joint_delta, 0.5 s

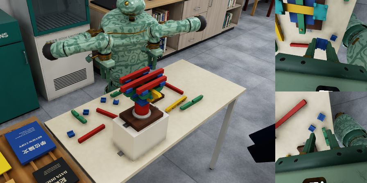R joints 116 62 -78 124 -123 132 88, 437 -267 952, 0 -1 -100, -95 -31 1, 34. L joints 132 17 -93 111 -98 103 -17, 418 16 961, 0 -1 -100, -97 -22 0, 28. Torso joints 172. Base. Camera 1509 -569 1642, -74 34 -57, 40 92 3

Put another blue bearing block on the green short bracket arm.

R501500500500500501500500 L498471459370487513445472 B500500500
